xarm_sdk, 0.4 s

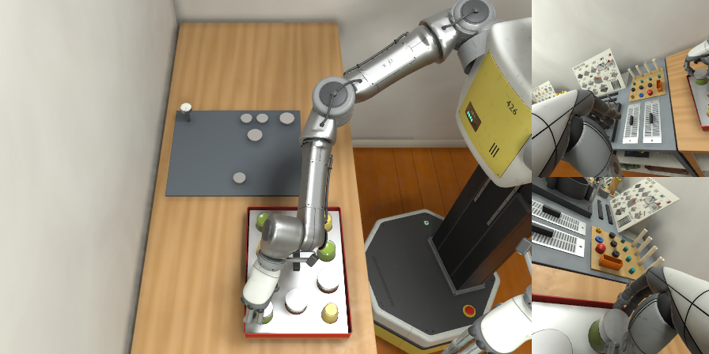R 721 206 86, 0 0 -100, 70 71 0, 42, tips 14 20 134, 26 79 136, 6 79 135, -11 47 60. L 384 449 362, 0 0 -100, -95 -30 0, 104, tips 9 10 133, 25 -112 135, 6 -113 135, -11 -113 131. Base. Camera 809 595 1268, -13 -54 -83, -97 24 0
right.set_servo_cartesian([721.4, 205.7, 86.4, -180.0, 0.1, 135.5])
right.set_gripper_position(347)
right.move_thumb(13.6, 20.5, 134.1)
right.move_index(25.5, 78.8, 135.6)
right.move_middle(6.3, 79.1, 135.4)
right.move_ring(-10.7, 46.8, 60.3)
left.set_servo_cartesian([384.0, 449.5, 361.6, 179.9, -0.2, -72.7])
left.set_gripper_position(850)
left.move_thumb(8.8, 9.9, 133.1)
left.move_index(24.9, -112.5, 134.8)
left.move_middle(6.5, -112.6, 135.3)
left.move_ring(-11.4, -113.2, 131.3)
base.move(0.0, 0.0, 0.0)

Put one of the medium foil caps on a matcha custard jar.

right.set_servo_cartesian([721.0, 206.3, 72.8, -180.0, 0.1, 135.5])
right.set_gripper_position(226)
right.move_thumb(11.6, 33.5, 132.1)
right.move_index(24.5, 71.7, 134.5)
right.move_middle(7.0, 72.7, 133.3)
left.set_servo_cartesian([383.9, 449.3, 361.7, 179.8, -0.1, -72.7])
